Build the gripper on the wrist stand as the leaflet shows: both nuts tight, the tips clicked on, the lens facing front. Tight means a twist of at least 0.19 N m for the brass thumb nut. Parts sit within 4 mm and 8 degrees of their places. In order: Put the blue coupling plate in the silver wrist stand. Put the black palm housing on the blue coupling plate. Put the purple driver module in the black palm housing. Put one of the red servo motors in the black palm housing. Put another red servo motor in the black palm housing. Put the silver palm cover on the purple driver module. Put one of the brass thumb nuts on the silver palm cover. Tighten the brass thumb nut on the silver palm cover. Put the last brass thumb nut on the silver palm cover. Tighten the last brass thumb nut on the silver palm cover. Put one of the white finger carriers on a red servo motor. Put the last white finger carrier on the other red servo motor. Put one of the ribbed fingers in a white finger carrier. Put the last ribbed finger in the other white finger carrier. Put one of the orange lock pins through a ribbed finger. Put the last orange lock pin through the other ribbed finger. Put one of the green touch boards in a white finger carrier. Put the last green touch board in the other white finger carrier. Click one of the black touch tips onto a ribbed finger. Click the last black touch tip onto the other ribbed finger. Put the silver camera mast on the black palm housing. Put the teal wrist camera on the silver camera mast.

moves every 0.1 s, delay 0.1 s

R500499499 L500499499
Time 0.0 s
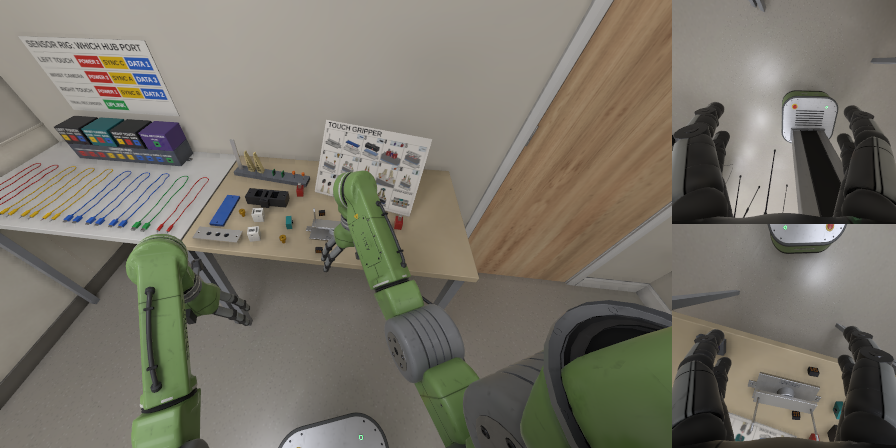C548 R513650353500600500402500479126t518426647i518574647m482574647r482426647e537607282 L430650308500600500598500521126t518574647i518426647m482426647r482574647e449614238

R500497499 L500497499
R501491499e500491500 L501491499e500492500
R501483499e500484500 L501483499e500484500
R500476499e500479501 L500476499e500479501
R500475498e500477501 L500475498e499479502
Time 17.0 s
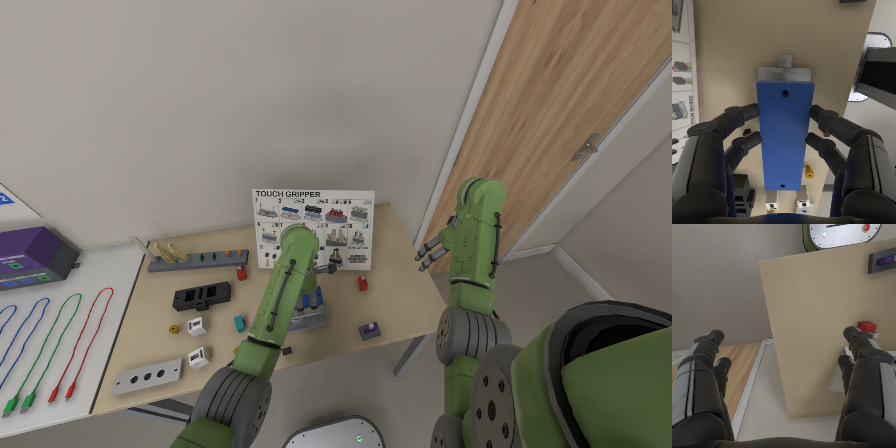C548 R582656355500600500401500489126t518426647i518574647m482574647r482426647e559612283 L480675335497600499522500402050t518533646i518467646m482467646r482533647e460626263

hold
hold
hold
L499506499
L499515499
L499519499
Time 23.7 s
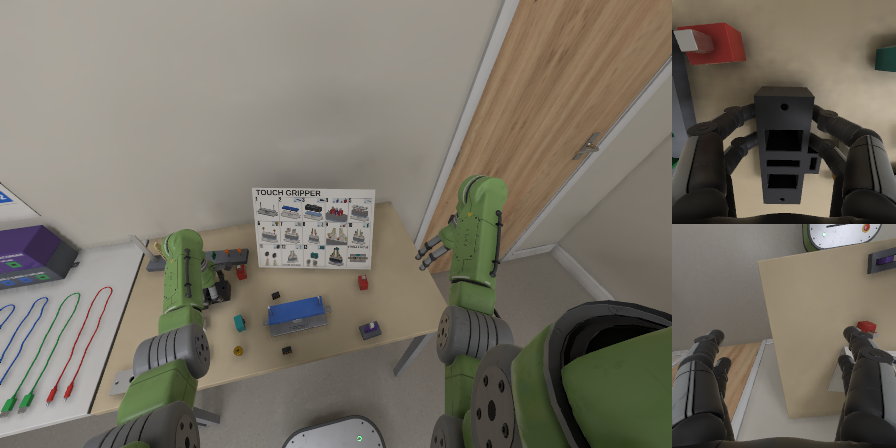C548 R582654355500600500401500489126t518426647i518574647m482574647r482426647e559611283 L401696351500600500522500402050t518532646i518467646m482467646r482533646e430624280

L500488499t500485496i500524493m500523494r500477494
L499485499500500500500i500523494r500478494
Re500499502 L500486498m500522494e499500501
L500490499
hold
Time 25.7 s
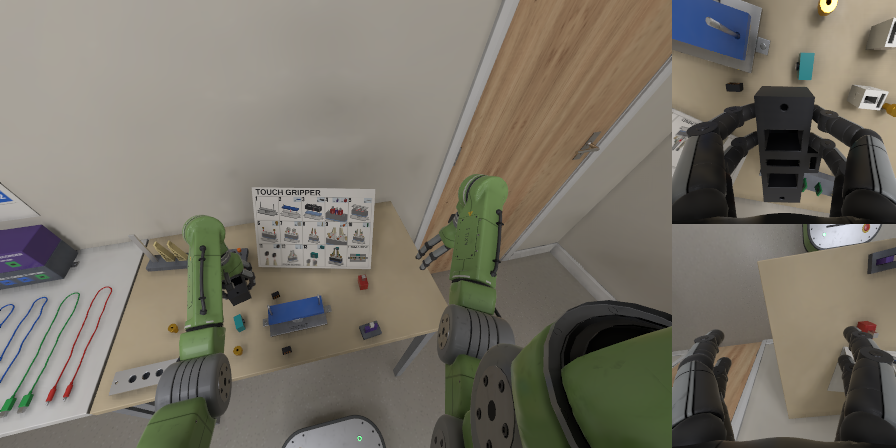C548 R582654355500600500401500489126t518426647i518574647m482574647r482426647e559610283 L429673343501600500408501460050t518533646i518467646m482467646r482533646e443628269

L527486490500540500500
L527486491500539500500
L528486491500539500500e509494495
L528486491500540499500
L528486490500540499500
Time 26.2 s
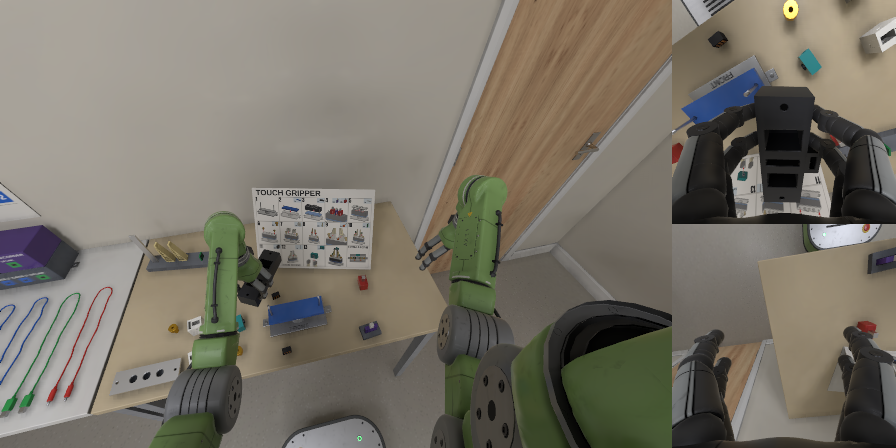C548 R582655355500600500401500489126t518426647i518574647m482574647r482426647e559611283 L444667338500600500406500534050t518533646i518467646m482467646r482533646e448628265

L527487490501539499500
L527487490501539499500
L527490490500539500500
L526494491500538500500
L524501492501534499500
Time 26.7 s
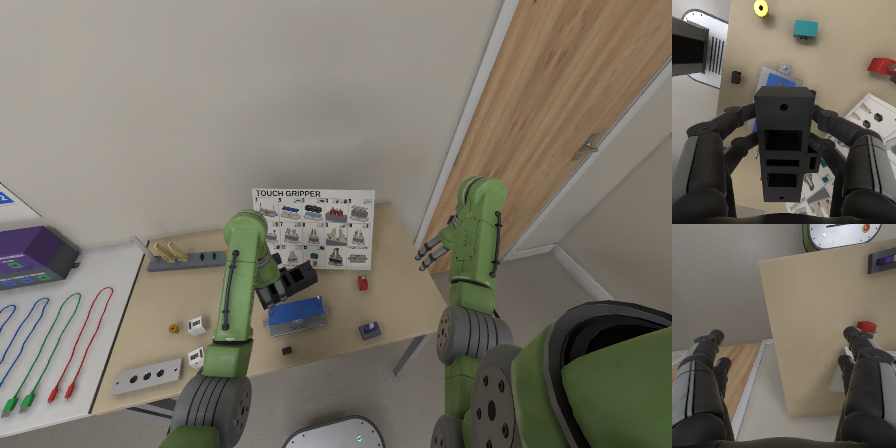C548 R582655355500600500401500489126t518426647i518574647m482574647r482426647e559611283 L459661333501600500454500589050t518533646i518467646m482467646r482533646e453627262

L515511495501521499500
L505517497500507499500
L499512499
L498504499500500499500
hold
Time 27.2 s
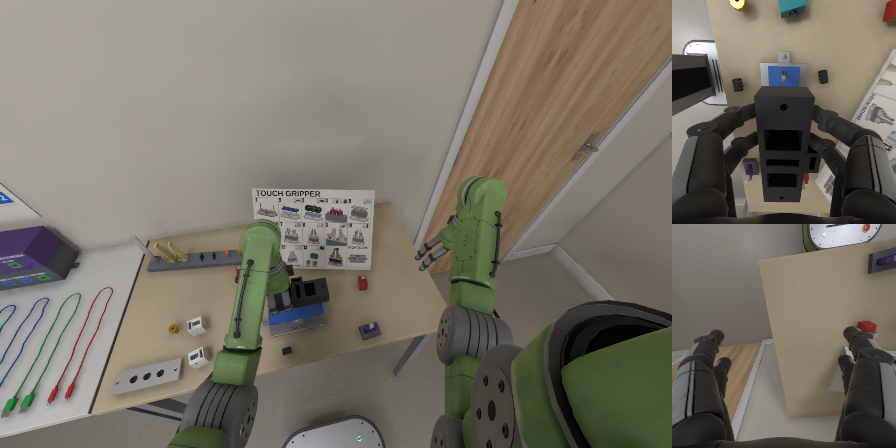C548 R582655355500600500401500489126t518426647i518574647m482574647r482426647e559611283 L464667332501600500479500598050t518533646i518467646m482467646r482533646e455631260

Le498480492
hold
hold
L495499497
L491500496
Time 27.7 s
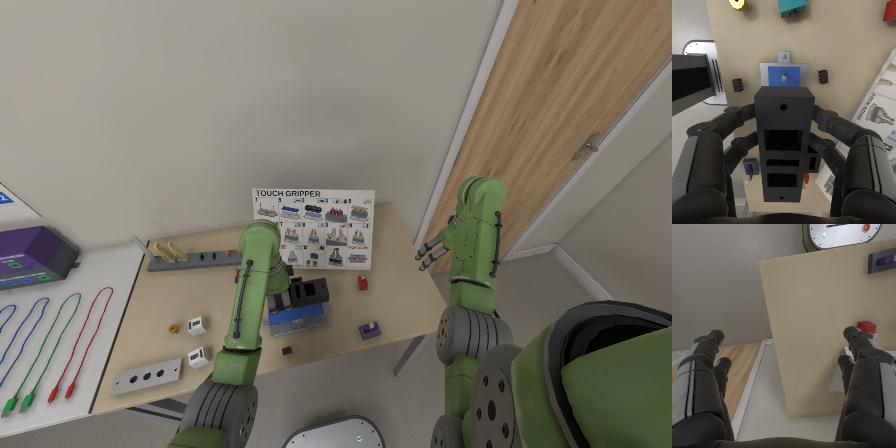C548 R582655355500600500401500489126t518426647i518574647m482574647r482426647e559611283 L464667332502600500479500598050t518533646i518467646m482467646r482533646e455631260

L489501496
L490501496500500499500
L494501497e498499498
L498502498e499498499
Re500500501 L499502498e500498498
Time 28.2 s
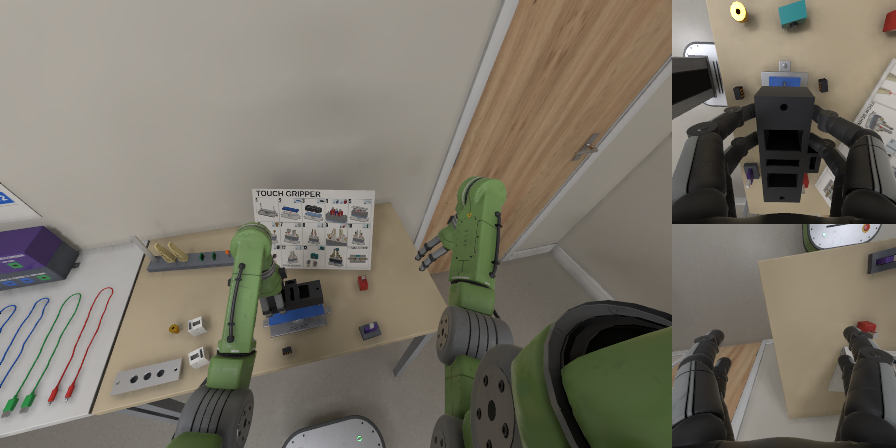C548 R582656355500600500401500489126t518426647i518574647m482574647r482426647e559611283 L460668331502600500479501598050t518533646i518467646m482467646r482533646e453632258

Re500502501 L500502499e500498499
L500501499
hold
hold
hold
L499507499
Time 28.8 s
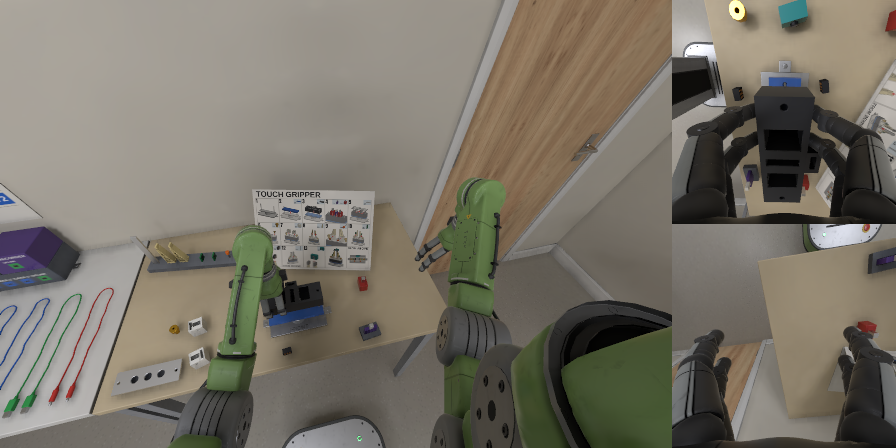C548 R582656355500600500401500489126t518426647i518574647m482574647r482426647e559612283 L460670331502600500478501598050t518533646i518467646m482467646r482533646e453632258

Re500501501 L499517499e500506497
L500522499
L500523498
L500522498
L500519499
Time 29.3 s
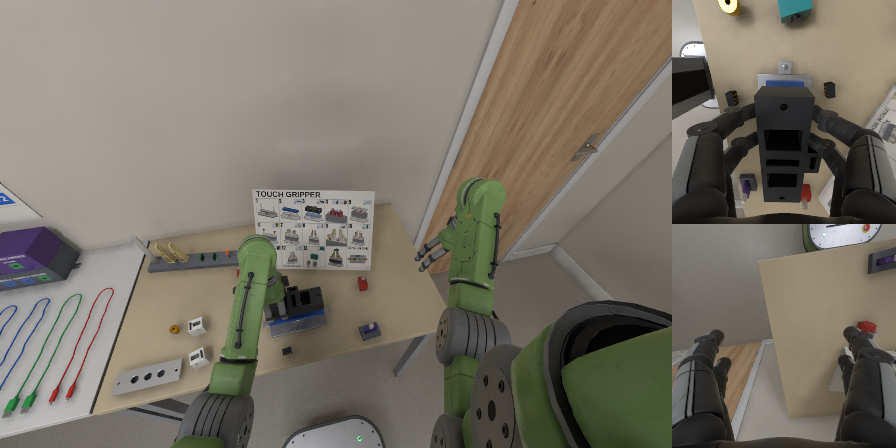C548 R582656355500600500401500489126t518426647i518574647m482574647r482426647e559612283 L460680331502600499478501598050t518533646i518467646m482467646r482533646e453636256

L499510499
L499502498i500524493m500523494
hold
hold
L500500499t500488497i500518496m500517496r500483496
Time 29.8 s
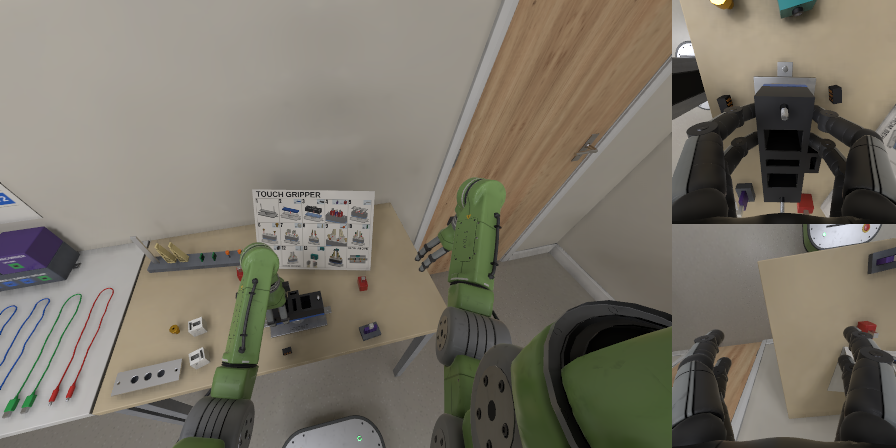C548 R582656355500600500401500489126t518426647i518574647m482574647r482426647e559612283 L460685331502600500479501598050t518533646i518467646m482467646r482533646e453638255

Lt500496499i500506499m500506499r500494499
Lt500501500i500499500m500499500r500501500
Lt500501500i500499500m500499500r500501500
Lt500501500i500499500m500498500r500501500
Lt500502500i500498500m500498500r500502500
Lt500506500i500495500m500495500r500506500
Li500494500m500495500
Li500496500
hold
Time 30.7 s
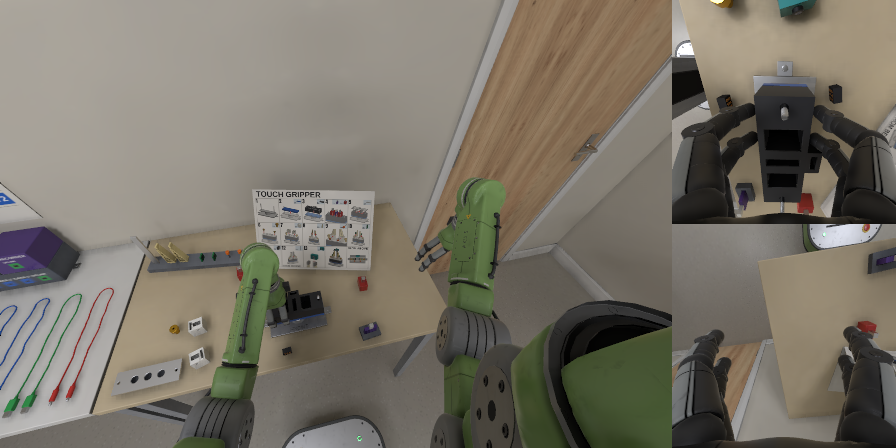C548 R582656355500600500401500489126t518426647i518574647m482574647r482426647e559612283 L460685331502600500479501598063t518540646i518461646m482461646r482540647e453638255

hold
hold
L503489499500498500500
L509479498500493500500t500497500i500503500m500503500r500497500
L524478497500482500500t500491500i500509500m500509500r500492500
L541481496499471500500t500488500i500512500m500512500r500488500
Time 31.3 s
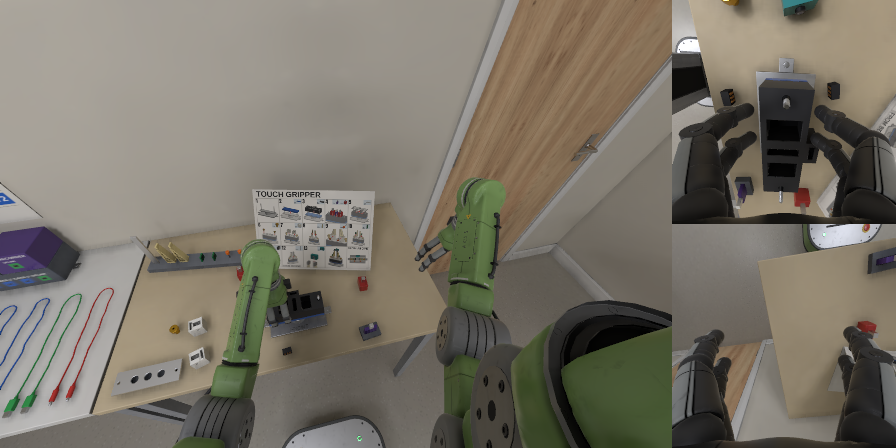C548 R582656355500600500401500489126t518426647i518574647m482574647r482426647e559612283 L462681330502600500474500597065t518540646i518459646m482460646r482541646e454636255

L556482497500467499500t500488500i500512500m500512500r500488499
L558483496500465500500t500489500i500512500m500512500r500492499
L556486495500464500500t500496500i500505500m500505500r500492500
L554487496500463500500t500496500i500505500m500505500r500490500
L551487496500463499500i500504499m500505499r500496499
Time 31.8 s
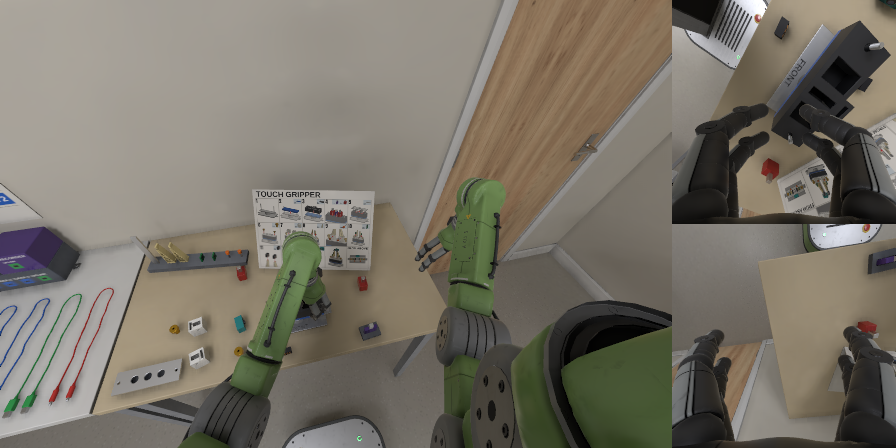C548 R582656355500600500401500489126t518426647i518574647m482574647r482426647e558612283 L487672329500600500422500563032t518524646i518476646m482476646r482529646e461628258

L550487495500463499500t500488497i500517495m500517495r500487496
L551487495500463499500t500500501i500501500m500501500r500499500
L552489495500463499500t500494498i500509497m500509497r500488497
L547499495500467499500t500505501i500493502m500493502r500503502
L539511496500473499500m500494502r500503502
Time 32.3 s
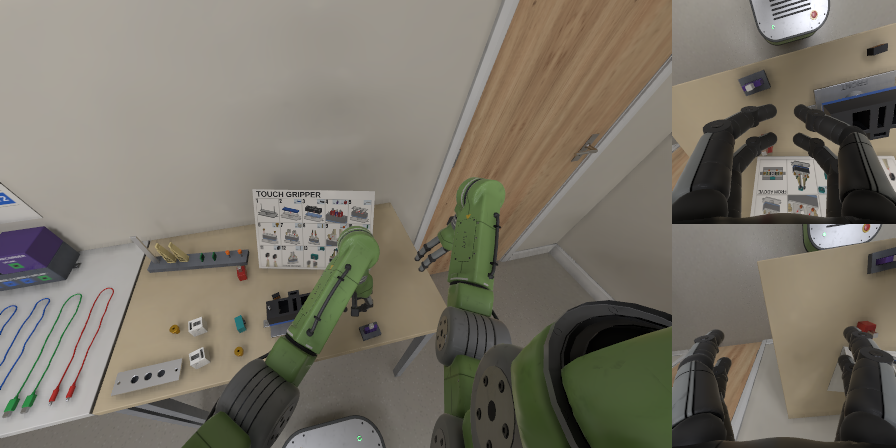C548 R582656355500600500401500489126t518426647i518574647m482574647r482426647e559612283 L516666327500600500400500498017t518518646i518484644m482485645r482518645e474618263

L522525497500483499500i500493503
L508533499500493499500t500501501
L500532499501498499500
L498526499e499514499
L498515498e499510499
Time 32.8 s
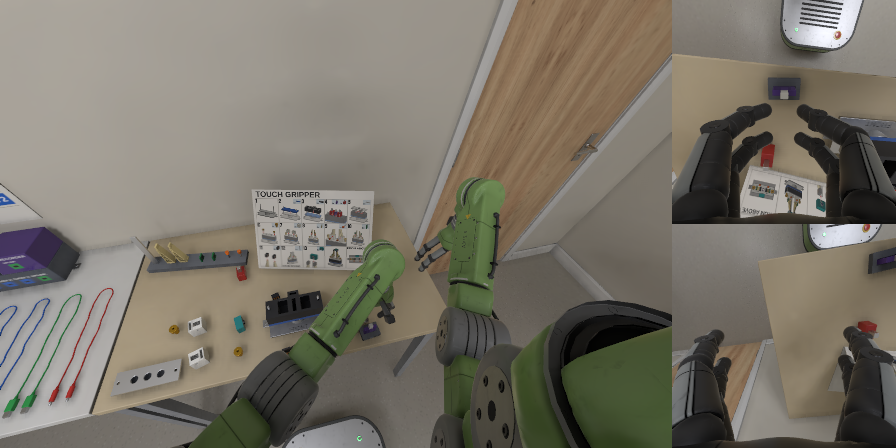C548 R582656355500600500401500489126t518426647i518574647m482574647r482426647e558612283 L527679326499600500404499471026t518521647i518478647m482479646r482521647e479619265

Le499504500
L499499499
hold
hold
hold
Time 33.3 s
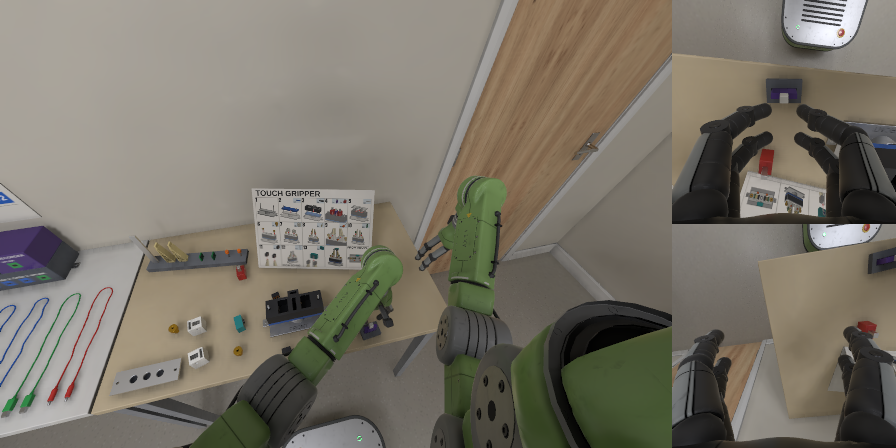C548 R582655355500600500401500489126t518426647i518574647m482574647r482426647e558612283 L527682326500600501404500471026t518521647i518478647m482479646r482521647e479621265

L500508498t500499500i500502500m500501500r500498500
L500517497t500494498i500509497m500508497r500492497
L500520498t500498500i500503500m500502500r500498500
L500518499500500500500t500497499i500505499m500504499r500496499
L499512499t500491497i500513495m500512496r500487496
